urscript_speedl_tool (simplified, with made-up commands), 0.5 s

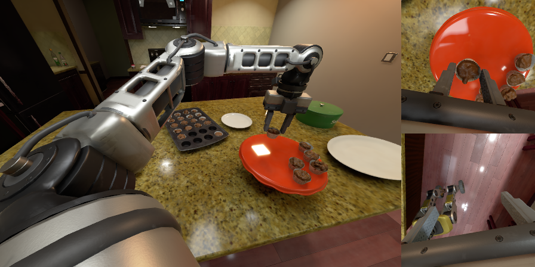R 429 45 -188, 0 100 0, 65 0 -76, 110. L 252 250 381, -1 100 0, 97 1 -24, 43. Base. Head 49 35. Camera 441, 0 58 81, 100 0 0

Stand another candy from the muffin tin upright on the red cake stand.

right: speedl(in_tool([0.000, 0.000, 0.000, 0.00, 0.00, 0.00]), a=5)
right: rq_move(0)
left: speedl(in_tool([-0.049, 0.128, 0.098, 0.00, 0.00, 0.00]), a=5)
left: rq_move(162)
set_base([0.000, 0.000, 0.000])
set_head([0.00, 0.00])
